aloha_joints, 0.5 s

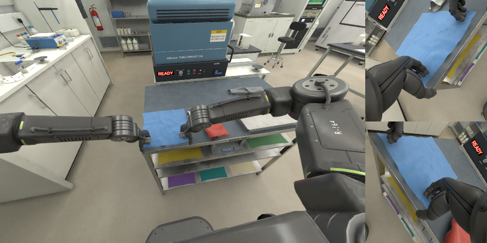R joints 99 41 -115 119 61 -59 70, 463 -102 26, -20 -6 -98, 93 31 -21, 39, tips 13 13 104, 17 65 105, 4 65 106, -10 66 102, -23 68 92. L joints 101 38 -118 118 62 -57 73, 462 94 25, -20 6 -98, -93 30 21, 40, tips 13 -13 105, 18 -65 105, 4 -66 105, -11 -67 102, -23 -68 91. Torso joints 615. Base. Camera 133 -15 506, 68 -13 -72, -19 -98 0
[1.769, 0.668, -2.059, 2.066, 1.079, -1.002, 1.272, 0.50, 0.013, -0.013, 0.105, 0.018, -0.065, 0.105, 0.004, -0.066, 0.105, -0.011, -0.067, 0.102, -0.023, -0.068, 0.091, 1.726, 0.716, -2.008, 2.072, 1.073, -1.027, 1.215, 0.49, 0.013, 0.013, 0.104, 0.017, 0.065, 0.105, 0.004, 0.065, 0.106, -0.010, 0.066, 0.102, -0.023, 0.068, 0.092, 0.615, 0.000, 0.000, 0.000]

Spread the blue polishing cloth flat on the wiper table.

[1.743, 0.641, -2.057, 1.993, 1.089, -0.975, 1.235, 0.50, 0.013, -0.012, 0.105, 0.018, -0.066, 0.105, 0.004, -0.065, 0.105, -0.011, -0.067, 0.102, -0.023, -0.068, 0.091, 1.719, 0.696, -2.029, 2.009, 1.083, -0.984, 1.184, 0.50, 0.013, 0.013, 0.104, 0.018, 0.065, 0.105, 0.004, 0.066, 0.105, -0.010, 0.066, 0.102, -0.023, 0.067, 0.092, 0.615, 0.000, 0.000, 0.000]
